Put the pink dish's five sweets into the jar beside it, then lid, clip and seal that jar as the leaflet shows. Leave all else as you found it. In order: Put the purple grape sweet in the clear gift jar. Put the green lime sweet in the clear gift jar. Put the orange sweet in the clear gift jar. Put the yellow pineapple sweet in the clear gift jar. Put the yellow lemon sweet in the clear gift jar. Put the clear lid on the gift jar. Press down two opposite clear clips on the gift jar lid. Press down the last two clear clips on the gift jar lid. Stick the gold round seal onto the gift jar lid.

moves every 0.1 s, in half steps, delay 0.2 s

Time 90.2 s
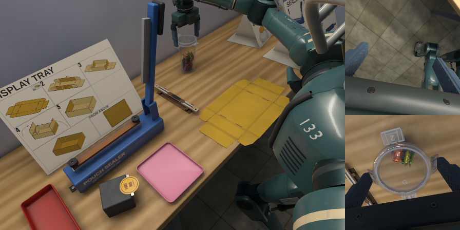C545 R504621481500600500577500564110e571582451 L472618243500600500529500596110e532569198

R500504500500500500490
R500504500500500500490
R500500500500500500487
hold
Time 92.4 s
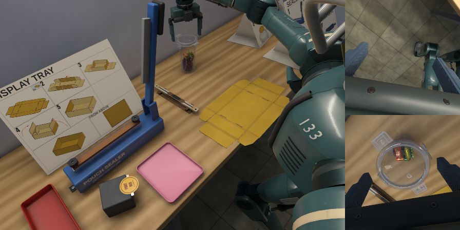C545 R504616481500600500599500513110e570581451 L472618243500600500529500596110e532569198

R500500500500594500500
R500500500500588500500
R500500500500574500500e502492499
R500506500500550500500
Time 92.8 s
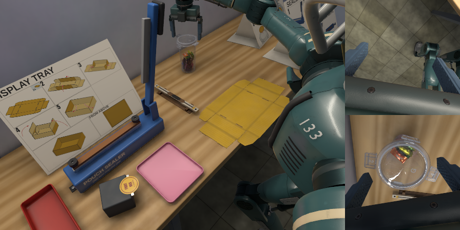C545 R504616481500600500584500445110e569581451 L472618243500600500529500596110e532569198

R500514500500524500500
R500522500
R500522500
R500520500
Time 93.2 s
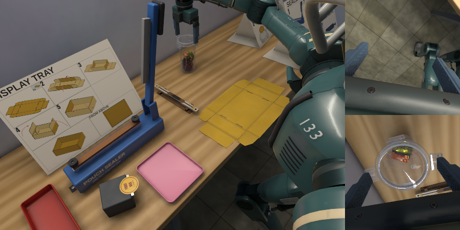C545 R504618481500600500563500422110e570581451 L472618243500600500529500596110e532569198

hold
hold
R501504502500498500490
R501504502500498500490
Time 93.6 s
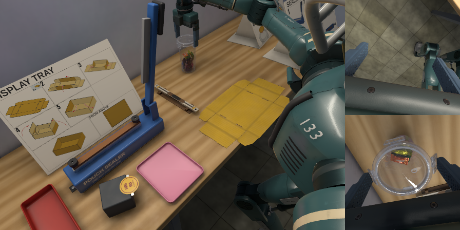C545 R504621481500600500563500422110e571582451 L472618243500600500529500596110e532569198

R500504500500500500490
R499500498500500500487
hold
hold
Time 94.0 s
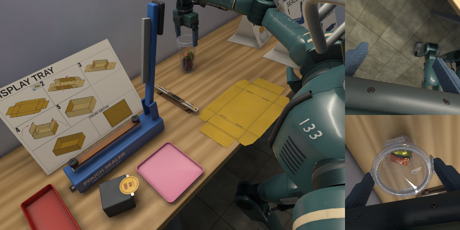C545 R504621481500600500563500423099e571582451 L472618243500600500529500596110e532569198

hold
hold
R500500500500500500512
hold
hold
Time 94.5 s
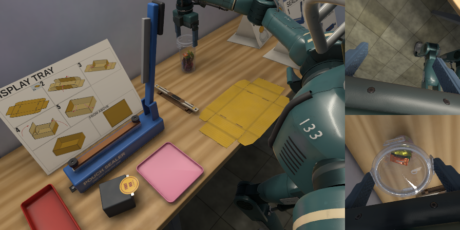C545 R504621481500600500563500423099e571582451 L472618243500600500529500596110e532569198

hold
R500486500
R500460500
R504450482501494502460
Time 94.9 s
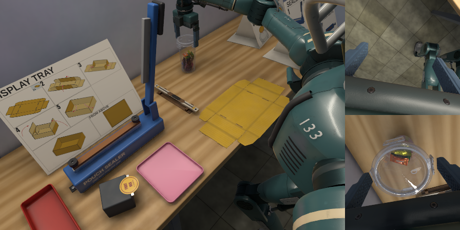C545 R504620481501600500563499423110e571582451 L472618243500600500529500596110e532569198

R513462453499482502460
R519478429499472502460
R523492413499466502460
R523500407497464505460
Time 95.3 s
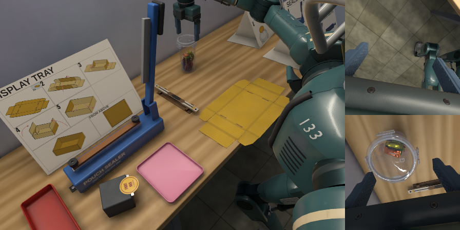C545 R506612472499600500572501431088e576580452 L472618243500600500529500596110e532569198

R525506407495462505460
R523508407496462507460
R521510408498464507500
R523512407498464509500
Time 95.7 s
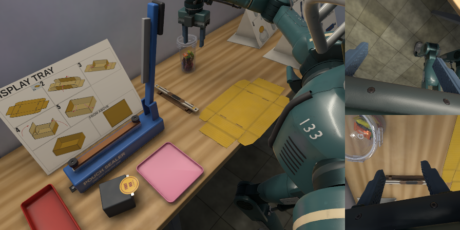C545 R512613453495600498588504453052e586583454 L472618243500600500529500596110e532569198

R523512407496462509500
R524510409496462507500
R522510410498464507500
R521512408498464509500
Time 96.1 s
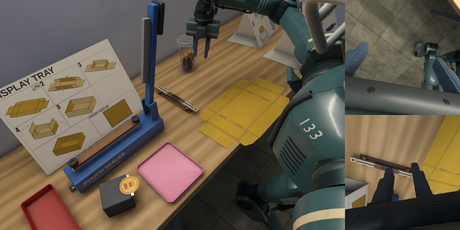C545 R517615433490599495597509479030e591585455 L472618243500600500529500596110e532569198

R521512406496464509500e508498500
R516512405495464512500e499494498
R505510401495464514500e485496500
R490512399494468516500e469498500
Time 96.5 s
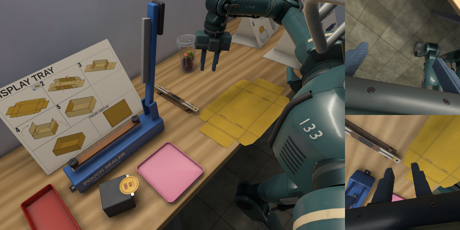C545 R522617413484598490598517505030e593585455 L472618243500600500529500596110e532569198

R473512397491472521500e458496499
R455510400488476526500e450498497
R438508407485482529500e443502494
R427508412483486529500e438506492
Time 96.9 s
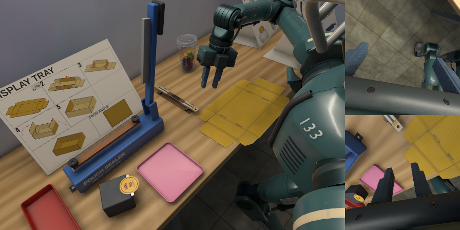C545 R517620391473594480591532525030e584584454 L472618243500600500529500596110e532569198

R422508415483488531500e435510488
R419508418483490531500e431514483
R419506418483490531500
R417506419481492532500
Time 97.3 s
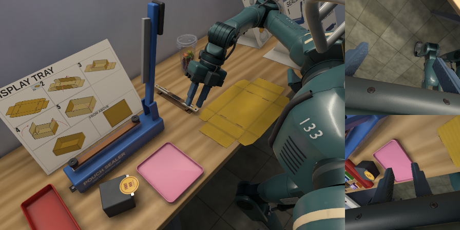C545 R501621373456583466580554528030e570586451 L472618243500600500529500596110e532569198

R419508420481492532500
R420510422483492531500
R421514421485492531500
R424522423485492531500e439552458
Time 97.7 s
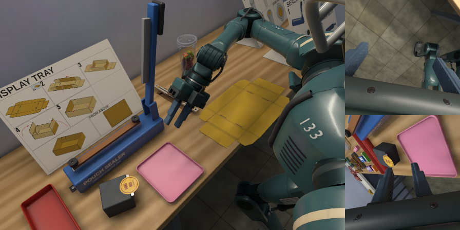C545 R485623355442566453564573525030e555592445 L472618243500600500529500596110e532569198

R427528426487494528500e445558455
R436530436488496524500e455560456
R452526451491498519500
R470518471495500512500
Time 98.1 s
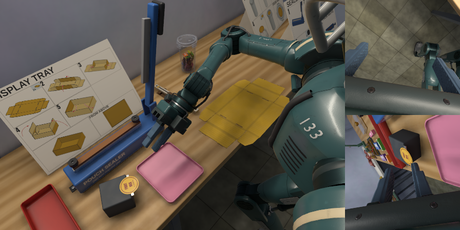C545 R470628339433549444547586519030e543604436 L472618243500600500529500596110e532569198

hold
R496502499
hold
hold
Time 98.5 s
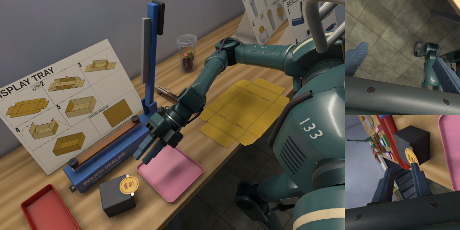C545 R466630335431544443542589517030e541609432 L472618243500600500529500596110e532569198

R493522498
R488542495
R486546493
R483538492
R482524488
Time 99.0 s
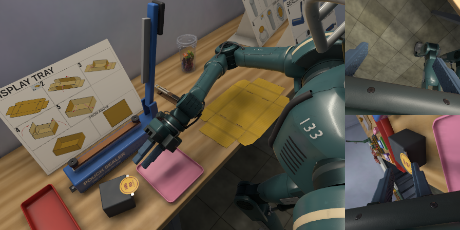C545 R464637334431544443543589517030e540613430 L472618243500600500529500596110e532569198

R481512484
R479504483
R481504484
R489502490
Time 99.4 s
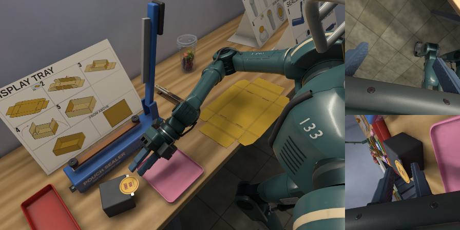C545 R459640331431544443543589517030e538615426 L472618243500600500529500596110e532569198

hold
hold
R500498500499500502470
hold
R501500502500500500500
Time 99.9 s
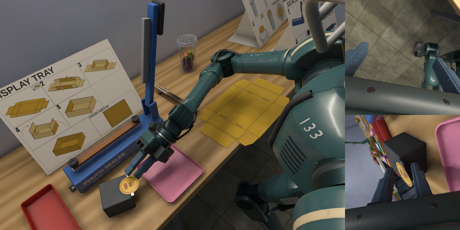C545 R458640330431544443542589517030e537616425 L472618243500600500529500596110e532569198

hold
hold
hold
R499498498
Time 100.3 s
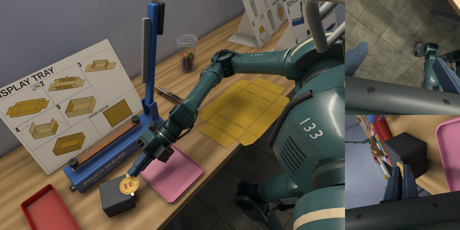C545 R458640330430544443542589517000e537616425 L472618243500600500529500596110e532569198

R499490498
R498484499
R498488499500500500500
hold
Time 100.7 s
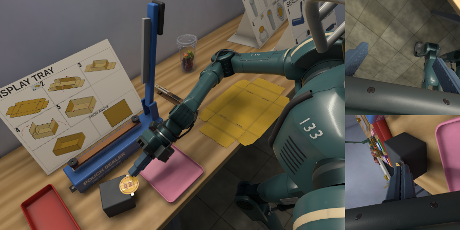C545 R458639330431543443542589517000e536615425 L472618243500600500529500596110e532569198

hold
R503478503501500498500e495476505
R508458508503502495500e492456510
R526462526509506485500
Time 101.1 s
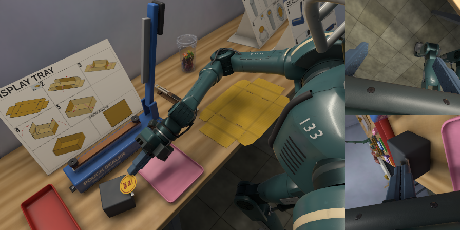C545 R458638330431544443542589517000e536612426 L472618243500600500529500596110e532569198

R543480547514508476500
R557484561516508473500
R568486571513506472500
R574486576512506474500
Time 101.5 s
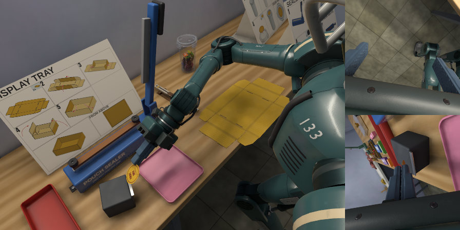C545 R465631337435556449554582521000e538600432 L472618243500600500529500596110e532569198

R574484576512506474500
R574482578512504474500e562458546
R574482578510504477500e566460540 Le500500500
R574484578510504477500
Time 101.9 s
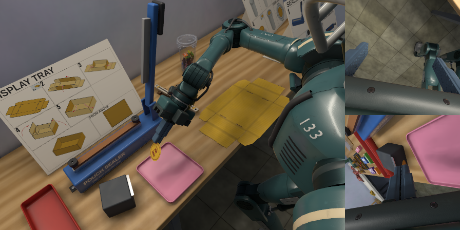C545 R480628354445572458569568526000e551591443 L472618243500600500529500596110e532569198

R576484577512504474500
R576482577512506474500
R576482577512506476500
R574480578510504477500
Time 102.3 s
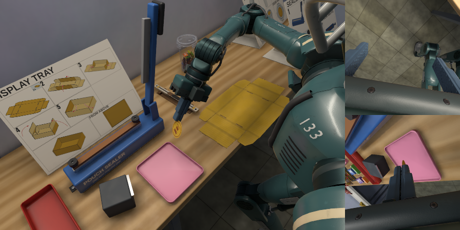C545 R496624371457584467580552528000e566586450 L472618243500600500529500596110e532569198

R574480578510504475500
R569480583510508477500
R562480587509510479500
R550478594506516482500
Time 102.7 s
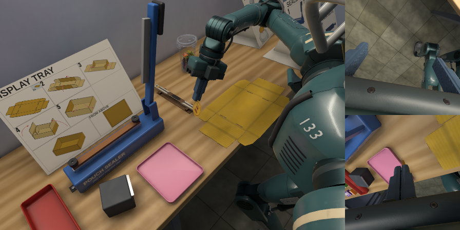C545 R512620388471593476589535528000e582584454 L472618243500600500529500596110e532569198

R534476599502522485500
R515474604501528489500
R500476603499532496500
R487476601496534501500
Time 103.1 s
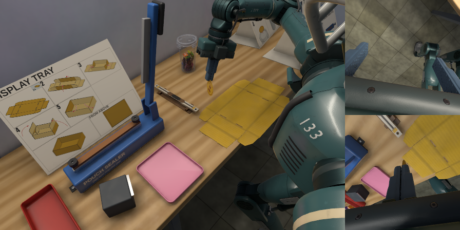C545 R521615408479596482596524517000e595585455 L472618243500600500529500596110e532569198

R480476598496536501500
R476478599497538503500e508496498
R476478597495538503500e504492499
R476476597495536503500
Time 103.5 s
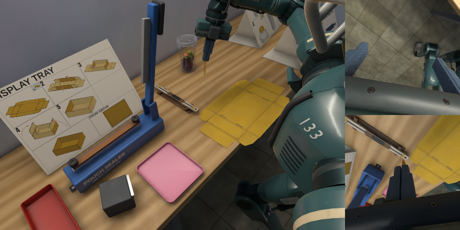C545 R518609430475596485597524491000e599586454 L472618243500600500529500596110e532569198

R474478598497536503500
R474480600497536503500
R475482602497534503500
R475488602497532503500
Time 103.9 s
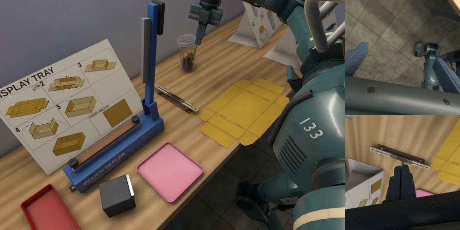C545 R512604451469595488590525464000e596584455 L472618243500600500529500596110e532569198

R475496602496530501500
R477502601496526499500
R478504597496522499500
R481506577498518499500
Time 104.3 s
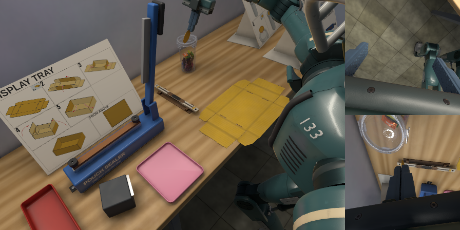C545 R507602473466594492579523443000e588583454 L472618243500600500529500596110e532569198

R487504553499512498500
R493502529500506500500
hold
hold
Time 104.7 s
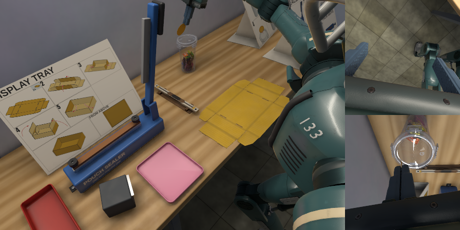C545 R503603487467594492572520434000e579580453 L472618243500600500529500596110e532569198

hold
R507516502
R513532503
R518532497
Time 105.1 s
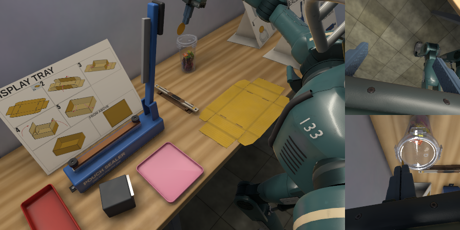C545 R503603488466594493572521434000e580581453 L472618243500600500529500596110e532569198

R517524487
R516522483
R515522486
R513524488
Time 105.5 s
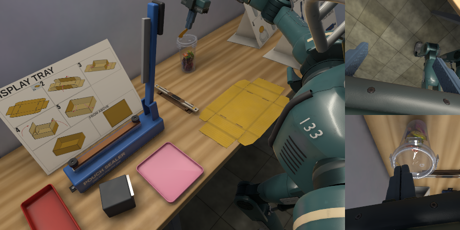C545 R507610487466594493572521434000e587584454 L472618243500600500529500596110e532569198

R510524491
R507522494
R503516497
R502508499
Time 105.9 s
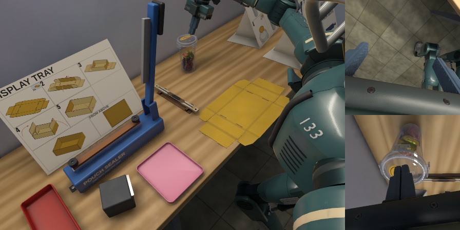C545 R509615484466594493572521434000e592586455 L472618243500600500529500596110e532569198

R500504500
hold
hold
R498502501499500498510
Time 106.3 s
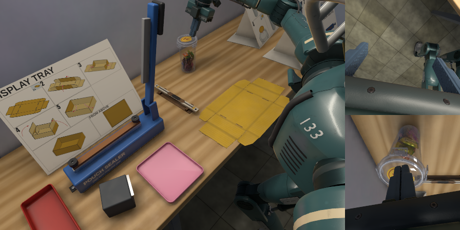C545 R510616484466594493572521434000e592587455 L472618243500600500529500596110e532569198

hold
hold
hold
R500500500
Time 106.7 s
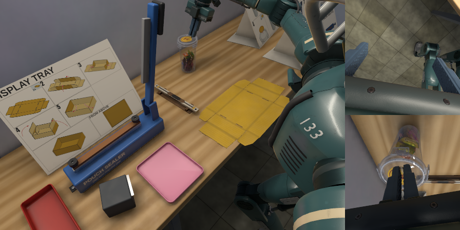C545 R510616484467594493572520434010e592587455 L472618243500600500529500596110e532569198

R500498500
R501486498
R503474495502500499500
R497476495503502489500e477480498
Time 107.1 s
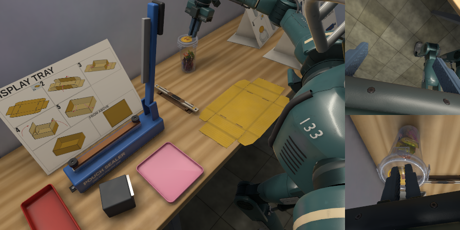C545 R510616484467594493572520434010e592586455 L472618243500600500529500596110e532569198

R486488495504502476500
R478494495504502470500
R478498493506504469500
R480498493506504469500
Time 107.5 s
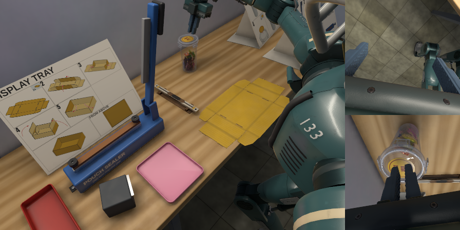C545 R508612483478597495573514434010e582582454 L472618243500600500529500596110e532569198

R482498494505502472500
R489500497504500482500
R496500499502500493500
hold
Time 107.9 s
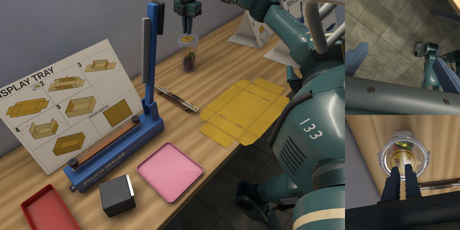C545 R504611482499600500574501432010e569578450 L472618243500600500529500596110e532569198

hold
R499518496500500500490
R500532492
R500532494
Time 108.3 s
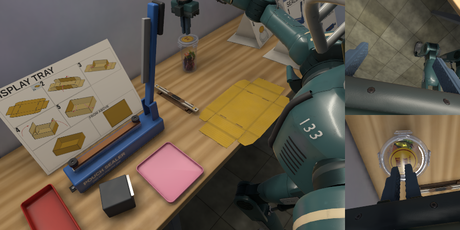C545 R504612481500600500574500432010e569579450 L472618243500600500529500596110e532569198

R501522496
R499516498
R500514500
R500512500
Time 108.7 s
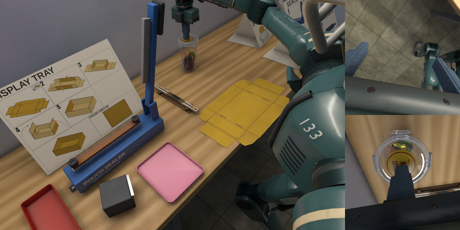C545 R504618480500600500574500432000e571581451 L472618243500600500529500596110e532569198

R501512502500500500530
R501512502
hold
hold
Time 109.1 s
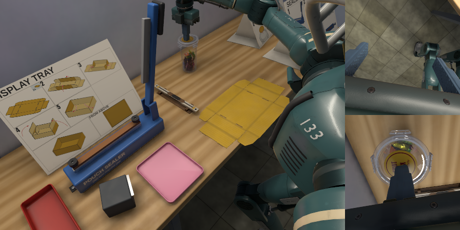C545 R504618480499600501574501432007e571581451 L472618243500600500529500596110e532569198

hold
hold
hold
hold
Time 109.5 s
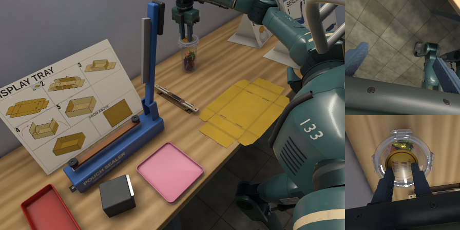C545 R504618480499600501574501432030e571581451 L472618243500600500529500596110e532569198

R501504502
R503496503499500498470
R508494508
R514494513
R517496516
R514500515
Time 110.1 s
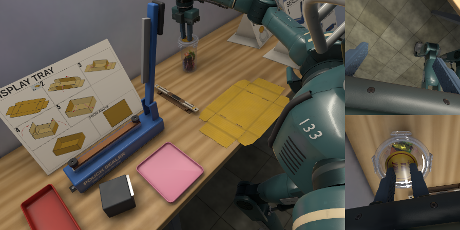C545 R505617481500600501574500432016e571581451 L472618243500600500529500596110e532569198

R509504510
R503508503
R500512500
R500512500
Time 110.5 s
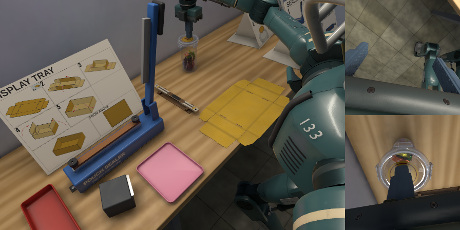C545 R507617484500600501574500432000e573581452 L472618243500600500529500596110e532569198

hold
R500510500500500500530
hold
hold
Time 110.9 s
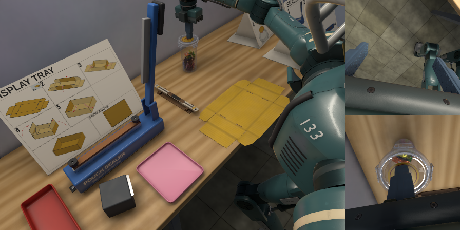C545 R507618484500600501574501432000e573582452 L472618243500600500529500596110e532569198

R501512502
hold
hold
R500508500499500498500
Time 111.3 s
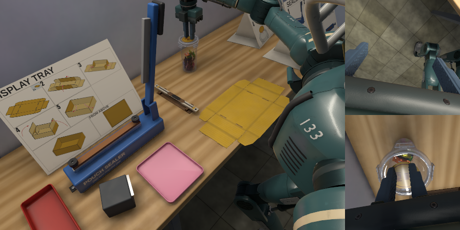C545 R507618484499600501574501432030e573582452 L472618243500600500529500596110e532569198

R500490500
R503468497499500498540
R515452478500500500540
R528454456500500500540
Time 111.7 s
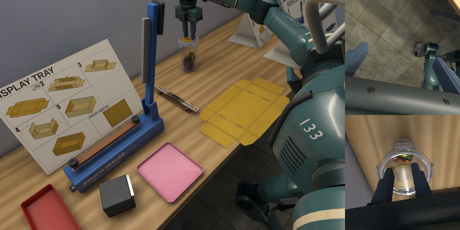C545 R507616484500600500574500432030e572580451 L472618243500600500529500596110e532569198

R540464440500500500540
R548472430
R549478425
R547478428
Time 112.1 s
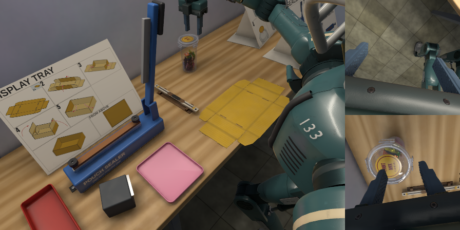C545 R514607474500600501574501432063e583580454 L472618243500600500529500596110e532569198

R537482443e542500501
R527490460e527490499
R513496480
hold
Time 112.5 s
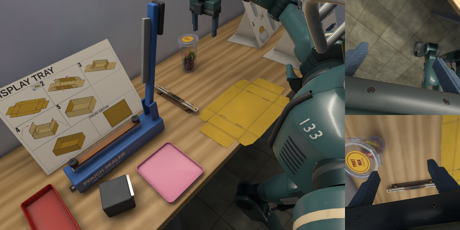C545 R523603460500600502574501432081e592580454 L472618243500600500529500596110e532569198

R500500500
R500500500498500501500
hold
hold
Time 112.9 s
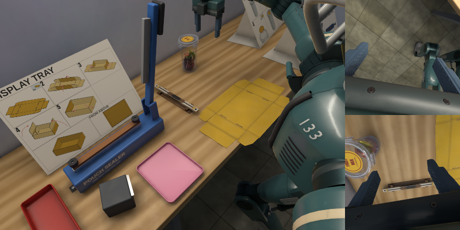C545 R525603459500600501574501432081e592580454 L472618243500600500529500596110e532569198

hold
hold
hold
hold
